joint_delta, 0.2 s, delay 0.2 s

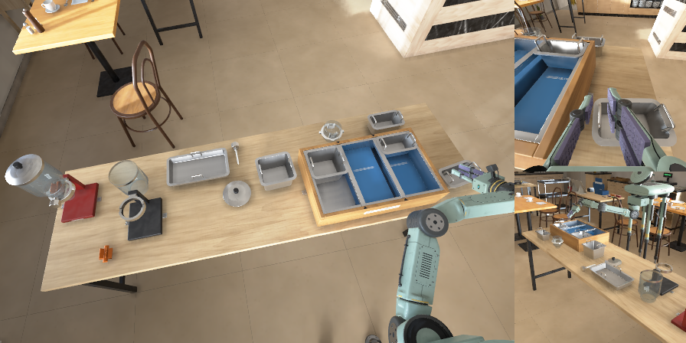R joints 23 103 96 72 130 98 -98, 749 -501 153, 81 12 -57, 14 -99 0, 24. Torso joints 561. Base. Camera 360 387 1194, 49 -3 -87, -19 -98 -7

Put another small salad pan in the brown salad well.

R492462523481523456493500 B500500500
